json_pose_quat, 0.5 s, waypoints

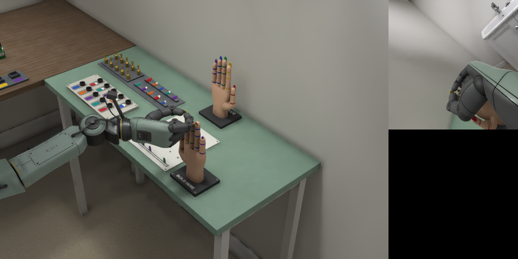R 623 22 224, 95 31 -2, 31 -95 -4, 0, tips 22 42 129, 25 67 131, 8 53 78, -13 51 69. Base. Camera 159 -1067 1066, 32 73 -60, 91 -41 0
{"arm": {"position": [0.623, 0.022, 0.224], "rotation": [0.126, -0.709, -0.099, -0.687], "gripper": 0.000, "thumb": [0.022, 0.042, 0.129], "index": [0.025, 0.067, 0.131], "middle": [0.008, 0.053, 0.078], "ring": [-0.013, 0.051, 0.069]}, "base": [0.000, 0.000, 0.000]}

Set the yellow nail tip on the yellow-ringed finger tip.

{"arm": {"position": [0.624, 0.023, 0.222], "rotation": [0.133, -0.707, -0.107, -0.686], "thumb": [0.022, 0.046, 0.127], "index": [0.026, 0.064, 0.129]}}
